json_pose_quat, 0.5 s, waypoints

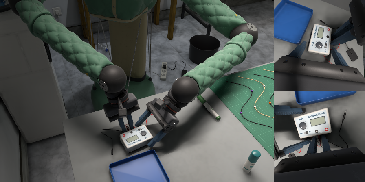R 827 386 24, 10 26 -96, 73 -67 -10, 17. L 827 451 24, 52 -48 -71, -68 -73 0, 85. Camera 1311 597 711, -68 -25 -69, -34 94 0
{"right": {"position": [0.827, 0.386, 0.024], "rotation": [0.099, -0.910, -0.392, -0.096], "gripper": 0.017}, "left": {"position": [0.827, 0.451, 0.024], "rotation": [0.140, 0.861, -0.336, 0.354], "gripper": 0.085}}

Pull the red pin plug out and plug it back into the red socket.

{"right": {"position": [0.827, 0.385, 0.024], "rotation": [0.099, -0.909, -0.392, -0.100], "gripper": 0.000}, "left": {"rotation": [0.141, 0.860, -0.336, 0.358], "gripper": 0.045}}
